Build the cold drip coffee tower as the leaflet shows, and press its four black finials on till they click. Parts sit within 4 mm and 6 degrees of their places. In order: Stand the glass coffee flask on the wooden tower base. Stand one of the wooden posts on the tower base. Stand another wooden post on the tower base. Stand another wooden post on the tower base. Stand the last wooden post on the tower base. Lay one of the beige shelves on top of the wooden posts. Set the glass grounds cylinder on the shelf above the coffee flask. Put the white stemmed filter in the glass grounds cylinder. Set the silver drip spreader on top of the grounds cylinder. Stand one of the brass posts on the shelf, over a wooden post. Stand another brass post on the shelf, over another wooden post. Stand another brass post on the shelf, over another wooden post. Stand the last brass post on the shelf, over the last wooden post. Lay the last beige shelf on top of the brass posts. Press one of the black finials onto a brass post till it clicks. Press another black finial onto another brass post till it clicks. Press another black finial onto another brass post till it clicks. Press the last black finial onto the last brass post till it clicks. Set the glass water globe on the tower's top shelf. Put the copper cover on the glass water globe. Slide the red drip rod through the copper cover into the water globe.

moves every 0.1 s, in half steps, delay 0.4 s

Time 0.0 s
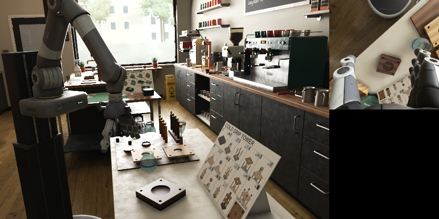C514 R447597527500600500552500586152t500408676i530590678m500590678r470590678e393453564

hold
B500500503
B501500511
B502500522
R501500503 B503500532
B503500542
B504500550
B505500558
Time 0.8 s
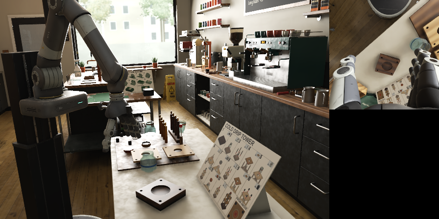C514 R449597530500600500550500587152t500408676i530590678m500590678r470590678e394453564

R502500501 B505500565
B505500571
B506500575
R499500502 B507500577
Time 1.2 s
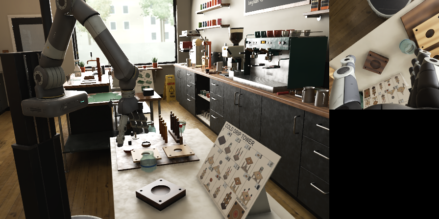C514 R458597542500600500539500592152t500408676i530590678m500590678r470590678e399453571

B507500578
B506500577
B506500576
B506500572
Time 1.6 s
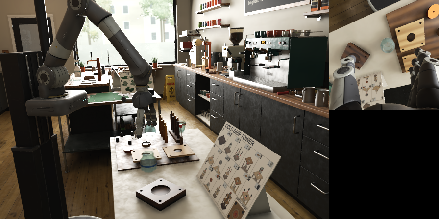C514 R472597572500600500516500599152t500408676i530590678m500590678r470590678e407453583

B506500567
B505500561
B504500554
R499498497 B504500545
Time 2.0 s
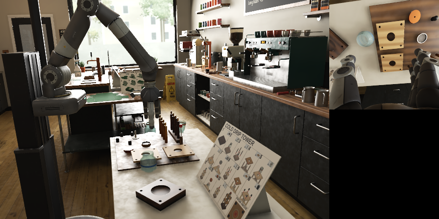C514 R478597603500600500492500600152t500408676i530590678m500590678r470590678e413453599

B503500536
B502500525
R501500498 B501500515
hold
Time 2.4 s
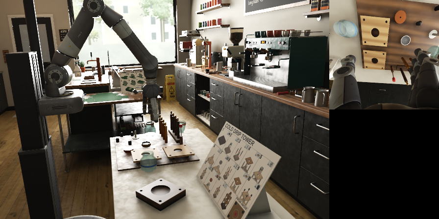C514 R478597628500600500475500597152t500408676i530590678m500590678r470590678e415453613

R501500498
hold
hold
B500500500
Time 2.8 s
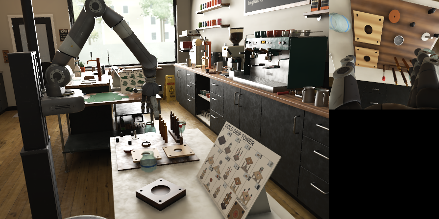C514 R477597636500600500468500595152t500408676i530590678m500590678r470590678e414453618

Ri500504499r500504499
Ri500514494r500514494
Ri500524486r500524486
Ri500520488r500520488
Ri500516489r500516489
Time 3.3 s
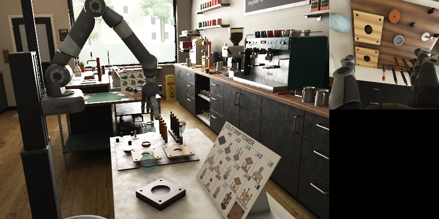C514 R477597636500600500468500595152t500408676i530590678m500590678r470590678e414453618

Ri500513490r500513490
hold
hold
R497504522500502500500i500502498r500502498
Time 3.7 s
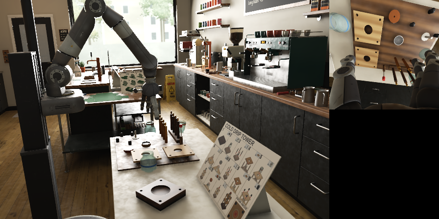C514 R477597636500600500468500595152t500407676i530614666m500590678r470614666e414453618

R493508548500504500500
R491510566500514500500
R490512575500528500500t500504500m500496500
R491512573500534500500t500512500m500488500
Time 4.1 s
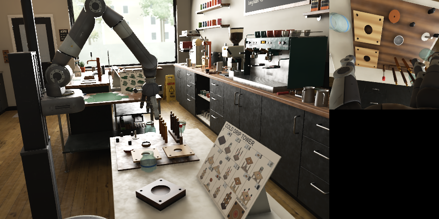C514 R477597637500600500468500595152t500407676i530624658m500590678r470624658e414453618

R490512568500534500500m500489500
R491512566502534501500t500510499m500490499
R491510566503536499500t500508499m500490499
R490510564503536499500t500507500m500489500
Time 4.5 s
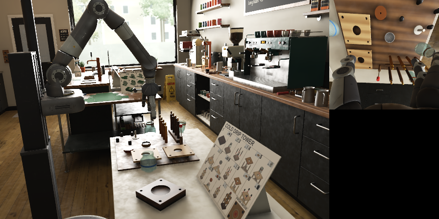C514 R475600651500600500483500599152t500410676i530625657m500587679r470625657e415455626

R492510565501534498500t500507500m500488500
R491510566500534500500t500507500m500488500
R491510566502534501500t500507500m500488500
R492510565503534499500t500508500m500488500
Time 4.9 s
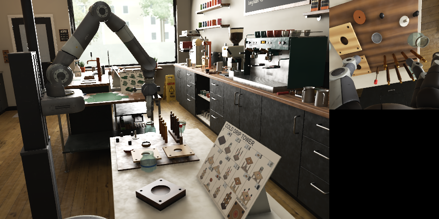C514 R473602666500600501511500599125t500423676i530625657m500571678r470625657e415458635

R492512563501536498500t500508499m500489500
R491514566501536498500t500509500m500495500
R491518566500534500500t500509500m500496500
R490522568502534501500t500510500
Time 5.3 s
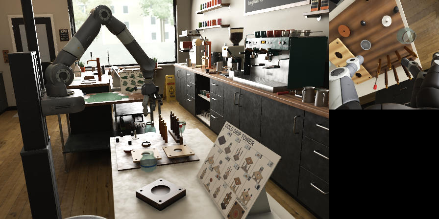C514 R472604681500600501538499593103t500431676i530625657m500557678r470625657e415462645

R490530568503530499500t500510500e488536555
R490544564501518498500t500501500m500495500e495542555
R491556554501508498500t500510499i500495504m500480497r500495504e507546544
R496556530t500501500i500501500m500499500r500501500e512540529
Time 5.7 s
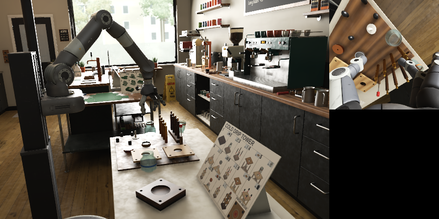C514 R470608696500600500562499579085t500441676i530625657m500549678r470625657e413467656

R499548510t500503500i500501499m500506501r500501499
R500532500m500511501
R501520498t500501500
R501510498
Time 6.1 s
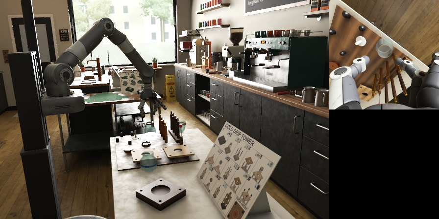C514 R468619709501600500572499570065t500449676i530622659m500537677r470622659e412476667

hold
R500500500
hold
hold
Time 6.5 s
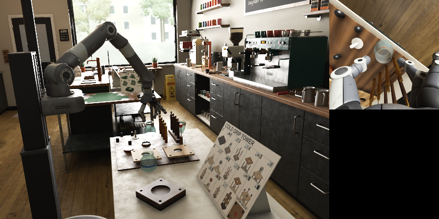C514 R468625709501600501571498570075t500450676i530624657m500547678r470624657e415481670

hold
R500514500
R499528502
R497530501
R498526499t500504500m500496500
R498520499t500505500m500495500
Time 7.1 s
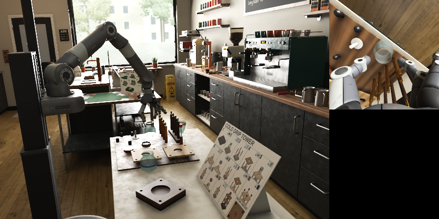C514 R468625709501600501571498570075t500450676i530624657m500548678r470624657e415482670

R500512500t500505500m500495500
R502506501t500505500m500495500
R500502500t500505500m500495500
Rt500505500m500495500
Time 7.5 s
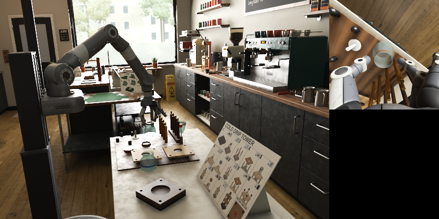C514 R468631710501600501571498570074t500450676i530624657m500547678r470624657e417486672

Rt500505500m500495500
Rt500505500m500495500
Rt500505500m500495500
Rt500501500m500495500
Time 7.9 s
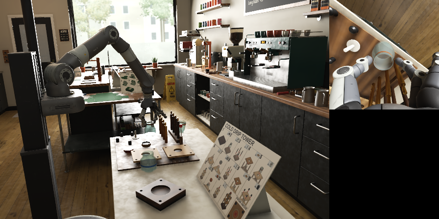C514 R468633710501600501571498570062t500456676i530624657m500541678r470624657e417487672

Rt500505499m500492499
Rt500517495i500495504m500475492r500495504
Rt500529491i500493506m500460484r500493506
Rt500532489i500492506m500456480r500492506
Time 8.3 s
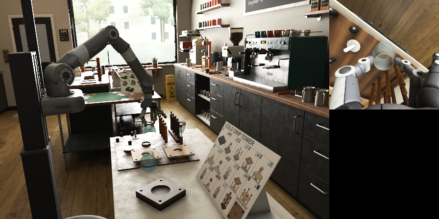C514 R468633710501600501571498570051t500461676i530624657m500535678r470624657e417487672

Rt500532489i500492506m500455480r500492506
R500496500i500492506r500492506
R500484500i500492505r500492505
R501468498i500492505r500492505
R501444492i500492505r500492505
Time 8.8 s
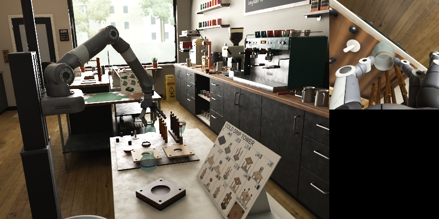C514 R468633710501600501571498570047t500463675i530619661m500533678r470619661e417487672

R502424482i500492505r500492505
R504416461i500492504r500492504
R508420437i500492504r500492504
R510434417
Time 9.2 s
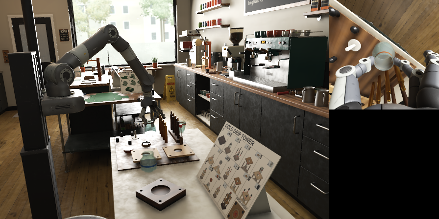C514 R468630710502600501571498570046t500464675i530608669m500533678r470608669e416485671

R513452403
R513470395
R514482393
R514486393
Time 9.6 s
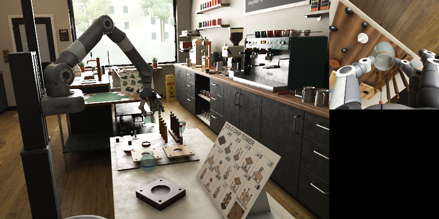C514 R469613702502600502571497570046t500464675i530598674m500533678r470598674e412471662

R514488393e505478453
R513490390
R513490390
R514490391
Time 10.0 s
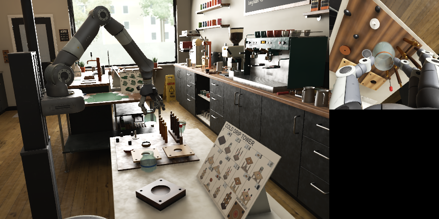C514 R471605679502600502571497570046t500464675i530596676m500533678r470596676e412462649

R514490393
R512492392
R512494392
R513496390
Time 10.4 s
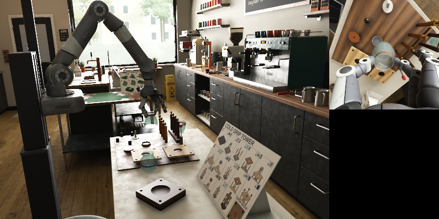C514 R474603655502600502571498570046t500464675i530596676m500533678r470596676e413457637

R514496391
R514498391
R514498393
R512500392
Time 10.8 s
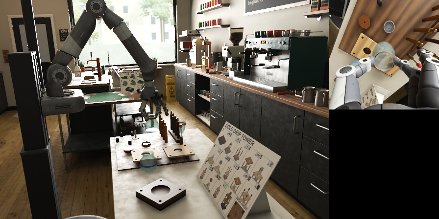C514 R476601631501600502571498570046t500464675i530595676m500533678r470596676e414454625

R512502392e516510459
R513504390
R514504391498502499500
R513504390
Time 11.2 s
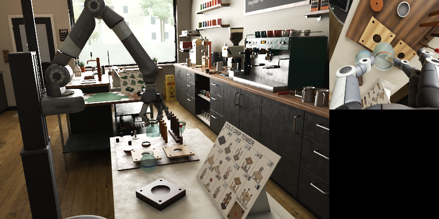C514 R479601606501600502571498570046t500464675i530595676m500533678r470596676e417454613

R512506392
R512508392
R514508391
R514508391
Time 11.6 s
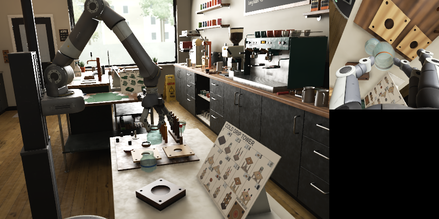C514 R482602582501600501571498570046t500464675i530595676m500533678r470595676e420457603

R512510392
R512512392
R513514395
R513520395
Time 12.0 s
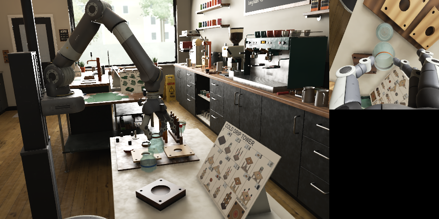C514 R484603558501600501571498570046t500464675i530595676m500533678r470595676e424462590

R511530401e522552446
R508546418e522556451
R507556441e520554458
R504556468e518546472
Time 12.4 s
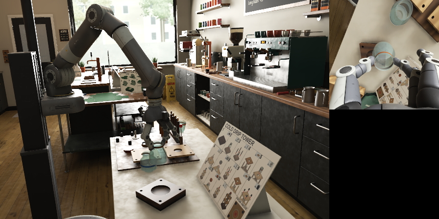C514 R487606534501600501571498570046t500464675i530595676m500533678r470595676e428470577

R501550490e514534483
R501536503e511522491
R501522503e508512496
R499510502e503504499
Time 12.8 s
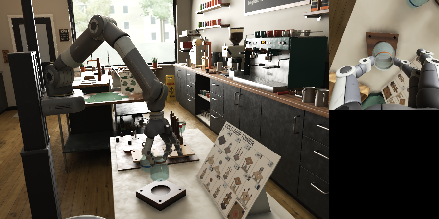C514 R488616515501600502571498570046t500464675i530595676m500533678r470595676e433483566

Re500502500
R500498500
hold
hold
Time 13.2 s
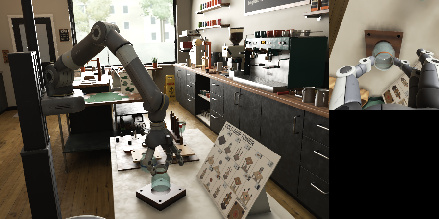C514 R489625514501600501572498570046t500464675i530595676m500533678r470595676e435488563

hold
R497502501
R497506501
R496508499503500499500
R496508499
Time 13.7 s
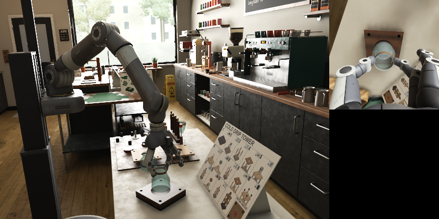C514 R489625514501600501572498570046t500464675i530595676m500533678r470595676e435489563

R498508499
R501510503
R502510501
R500508500
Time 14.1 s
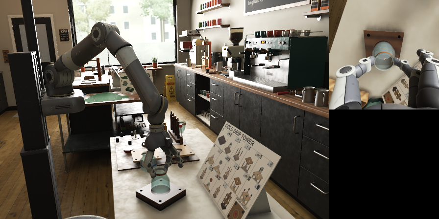C514 R488627514502600502572497570046t500464675i530595676m500533678r470595676e435489562

R498508499
R499508502
hold
hold
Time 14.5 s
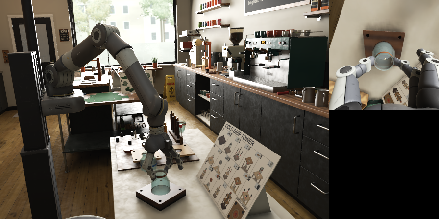C514 R488629514502600502571497570046t500464675i530595676m500533678r470595676e435491561

Rt500523493i500499500m500464486r500499500
Rt500508498m500487497
Rt500499500i500501500m500501500r500501500
Rt500498500i500501500m500502500r500501500
Rt500497500m500503500
Rt500496500m500503500
Rt500489500i500514492m500511500r500514492
Ri500519489r500519489
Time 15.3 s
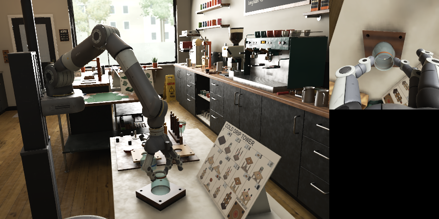C514 R488630514502600502572497570050t500462675i530596676m500535678r470596676e435491561

Rt500494500i500520488m500507500r500520488
Ri500516489r500516489
R498486499i500510492r500510492
R498464499
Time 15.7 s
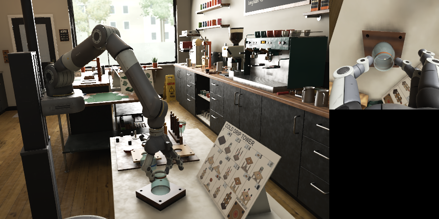C514 R488630514502600502571497570064t500455675i530603672m500542678r470603672e436492561

R500444506i500503497r500503497
R503434518i500503497r500503497
R508434540i500504496r500504496
R511444569
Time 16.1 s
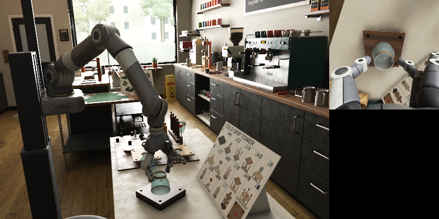C514 R488628514502600502571497570071t500452675i530622660m500546678r470622660e435491561

R513458588t500508500i500503497m500492500r500503497
R515470597t500512500m500488500
R516478600t500512500m500488500e502472564
R517484602t500511500m500489500
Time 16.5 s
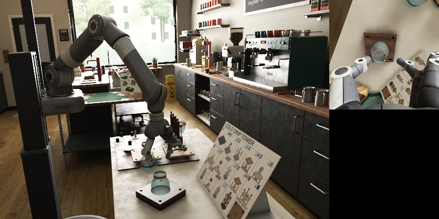C514 R489614521503600502571497570071t500452675i530621660m500546678r470621660e432481566

R517486604t500507499i500503497m500489498r500503497
R517488602t500502500i500504496m500498500r500504496
R515488602t500505499i500504496m500493498r500504496
R517486602t500515496i500501499m500479493r500501499
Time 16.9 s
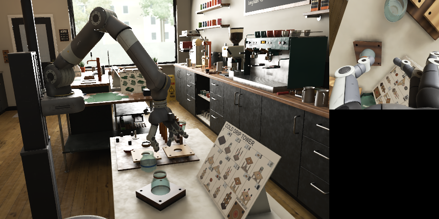C514 R493608542503600502572497570049t500462675i530620661m500535678r470620661e431472580

R515486602502498501500t500502500i500505496m500496500r500505496
R515488602t500497502i500503497m500508503r500503497
R515488602i500505496r500505496
R517488602i500505496r500505496
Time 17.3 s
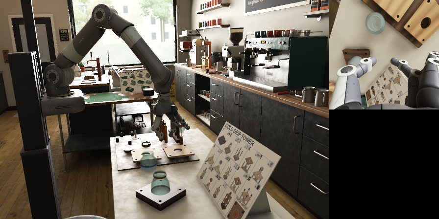C514 R497605565502600502572497570034t500468675i530619662m500526676r470619662e431468592

R517486604r500505496
R517486602r500503497
R515488602501500498500
R515488602r500502498e495502553
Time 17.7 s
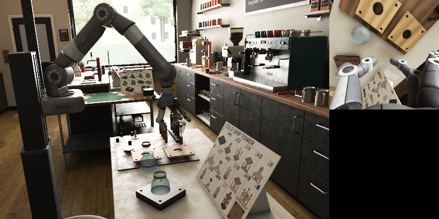C514 R501602588502600502571497570035t500469676i530620661m500528678r470620661e430465604

R517486602r500504496e497504554
R517486602
R517488602
R515488602r500504496
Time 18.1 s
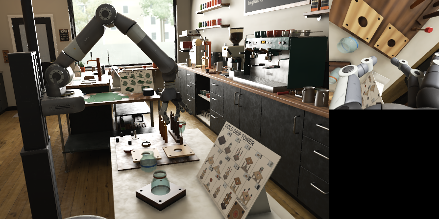C514 R505599610503600502571496570037t500469676i530625657m500529678r470621660e429465615

R515488604
R515490602
R516496600
R518502600503500499500
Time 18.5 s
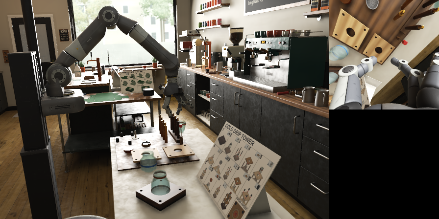C514 R509597633503600502571497570037t500469676i530625657m500529678r470622659e429466626

R515516591
R511534569
R507544542
R502546520
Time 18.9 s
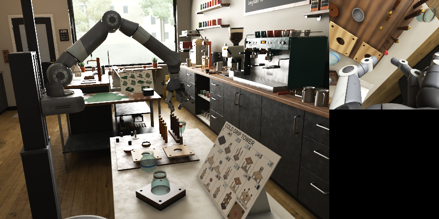C514 R513595656503600502571496570037t500469676i530625657m500529678r470622659e430471636

R501538504
R500528500
R501516498
hold
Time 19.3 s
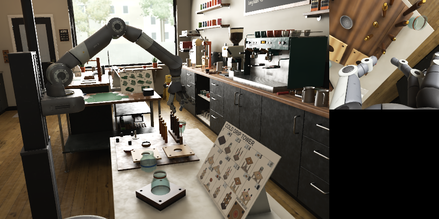C514 R515603670503600503571496570037t500469676i530625657m500529678r470622659e433479644

hold
R500500500
hold
R500500500
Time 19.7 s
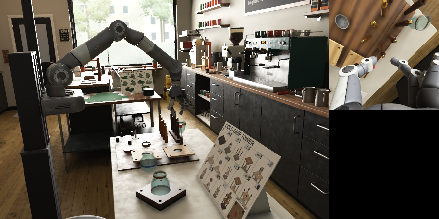C514 R515608670503600503571496570037t500469676i530625657m500529678r470622659e435482645

hold
hold
hold
R500524500
R501548498
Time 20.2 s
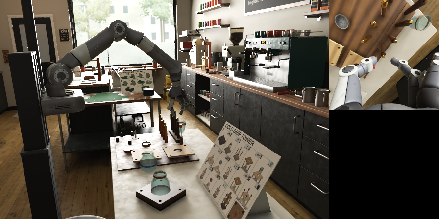C514 R515608670503600503571495570037t500469676i530625657m500529678r470622659e435482645

R501556498
R500548500t500505500m500496500r500503497
R497534501500500500500m500495500
R500522500t500505500m500495500
R500512500t500505500m500495500
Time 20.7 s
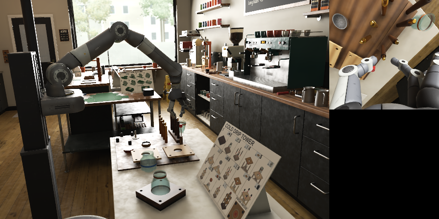C514 R515613670503600503571496570037t500469676i530625657m500529678r470622659e437485645

Rt500505500m500495500
Rt500505500m500495500
R500498500t500505500m500495500
Rt500505500m500495500
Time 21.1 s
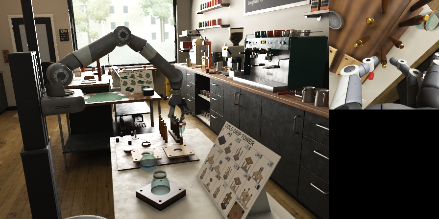C514 R515622670503600503571496570029t500473676i530625657m500525678r470621660e440490646

Rt500505500m500495500
Rt500505498i500499501m500492497r500503497
Rt500516493i500496504m500475488r500500499
Rt500525487i500493506m500461478r500496503
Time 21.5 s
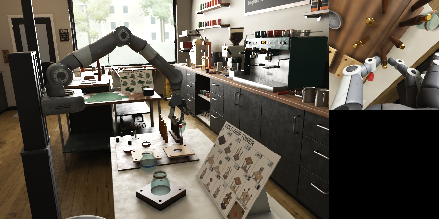C514 R515622670503600503571496570017t500478676i530625657m500519678r470621660e440490646

Rt500528485i500491507m500458474r500494505
Rt500528486i500491507m500458475r500495504
Ri500494504r500496503
R500498500i500497502r500496502
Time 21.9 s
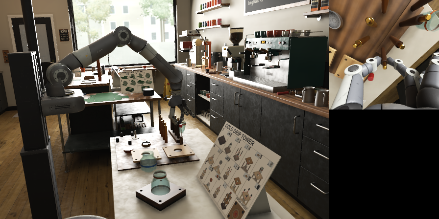C514 R515622670503600503571496570012t500481676i530623659m500516678r470618663e440490646

R500486500r500497502
R500470500r500498501e488484505
R500448500r500495503
R500428500
